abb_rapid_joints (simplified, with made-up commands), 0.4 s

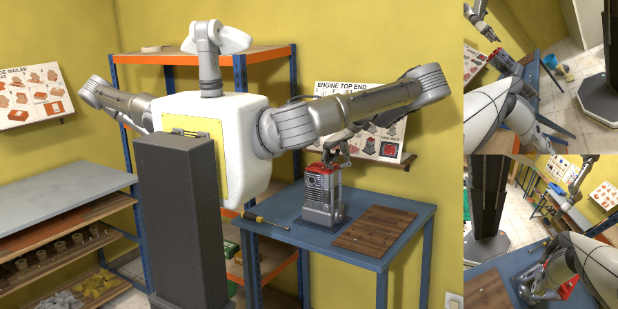R joints 89 57 -105 93 -42 56 91, 536 -131 254, 1 -7 -100, -46 88 -7, 8, tips 17 34 123, 18 68 124, 7 47 80, -11 44 71. L joints 17 102 -67 141 81 -16 -36, 310 358 117, 0 0 -100, -30 95 0, 74, tips 9 10 133, 16 -112 134, 6 -47 81, -11 -43 72. Torso joints 874. Base. Camera -827 -788 817, 73 61 -31, 62 -78 -8
T_ROB_R: MoveAbsJ [88.8,57.5,-104.7,93.0,-41.8,55.9,90.9], v10, fine, tool0;
T_ROB_R: g_MoveTo 7.7;
T_ROB_R: Set_thumb [16.8,33.6,122.6];
T_ROB_R: Set_index [18.4,67.7,123.7];
T_ROB_R: Set_middle [6.8,47.3,80.0];
T_ROB_R: Set_ring [-10.7,43.6,71.2];
T_ROB_L: MoveAbsJ [17.0,102.1,-67.1,141.1,81.0,-15.7,-36.2], v10, fine, tool0;
T_ROB_L: g_MoveTo 73.6;
T_ROB_L: Set_thumb [8.7,10.2,133.0];
T_ROB_L: Set_index [16.4,-112.5,134.2];
T_ROB_L: Set_middle [6.2,-46.8,80.7];
T_ROB_L: Set_ring [-10.7,-43.4,71.9];
Set_torso [873.8];
Set_base [0.0,0.0,0.0];

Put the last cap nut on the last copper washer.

T_ROB_R: MoveAbsJ [78.3,59.0,-104.8,91.0,-42.7,52.7,81.8], v300, fine, tool0;
T_ROB_R: g_MoveTo 7.9;
T_ROB_R: Set_thumb [17.1,33.3,122.6];
T_ROB_R: Set_index [18.4,67.8,123.7];
T_ROB_R: Set_middle [6.8,47.3,80.1];
T_ROB_R: Set_ring [-10.7,43.8,70.9];
T_ROB_L: MoveAbsJ [17.1,102.0,-67.1,141.1,81.0,-15.7,-36.2], v10, fine, tool0;
T_ROB_L: g_MoveTo 73.9;
T_ROB_L: Set_thumb [8.8,10.4,133.3];
T_ROB_L: Set_index [16.6,-112.6,134.2];
T_ROB_L: Set_ring [-10.7,-43.4,71.8];
Set_base [-0.1,0.0,0.0];
